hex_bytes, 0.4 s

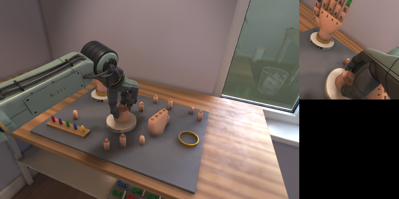R -82 375 539, -2 100 2, 41 -1 91, 39, tips 19 25 148, 31 83 150, 8 84 149, -14 52 68. Base. Camera 1206, 3 52 85, 100 -6 0

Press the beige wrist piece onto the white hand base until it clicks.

80380C65180080080097F7FE7B58018038598038018528058007FC81A800800800
